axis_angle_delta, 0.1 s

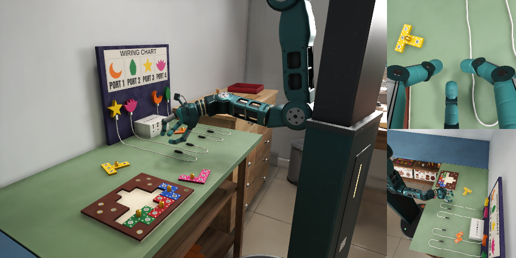R 414 183 100, 56 39 -73, -20 -79 -58, 30, tips 0 -23 152, 20 12 153, -20 12 152. Base. Camera -333 734 444, 70 -64 -33, -67 -74 0

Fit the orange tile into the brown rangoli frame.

position: 4.2 -4.3 -0.4; rotation: 0.01 0.28 -0.96 10.4; gripper: 3.0; index: 0.0 0.0 0.0; middle: 0.0 0.0 0.0
base: 0.0 0.0 0.0
